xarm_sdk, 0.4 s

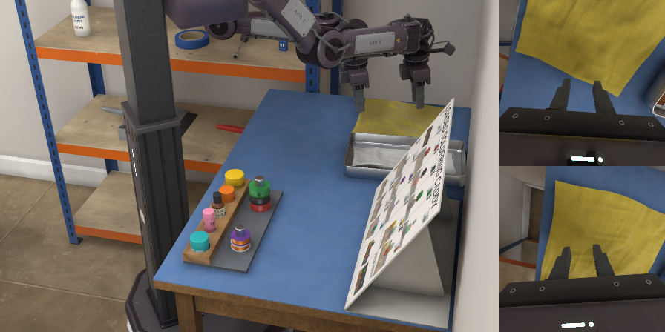R 617 -113 830, 11 -3 -99, -34 -94 -1, 34. L 464 -57 830, 11 -3 -99, -34 -94 -1, 35. Base. Camera -442 -1579 1755, 30 79 -54, 93 -38 -4
right.set_servo_cartesian([617.4, -112.9, 830.5, -179.6, -6.5, -19.9])
right.set_gripper_position(265)
left.set_servo_cartesian([463.7, -56.8, 829.8, -179.5, -6.6, -19.7])
left.set_gripper_position(268)
base.move(0.0, 0.0, 0.0)

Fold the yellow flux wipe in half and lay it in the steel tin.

right.set_servo_cartesian([618.0, -120.6, 829.8, -179.6, -5.9, -22.9])
left.set_servo_cartesian([468.2, -57.5, 829.6, -179.4, -5.8, -22.7])
base.move(-0.1, -0.2, 0.0)
